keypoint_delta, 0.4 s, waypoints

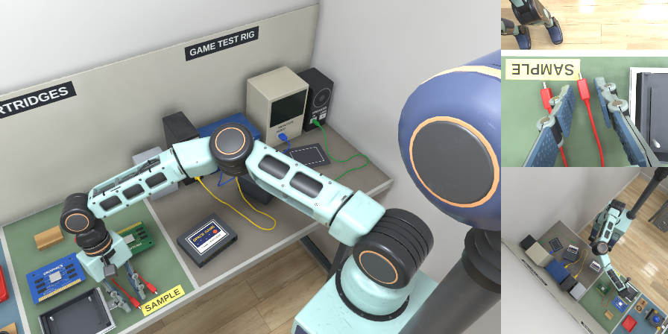R -269 939 421, 26 94 -23, -66 0 -75, 31. Base. Camera 965, 2 73 68, 100 -3 0

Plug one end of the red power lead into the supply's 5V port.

R500500499479499479521500525 B500500500
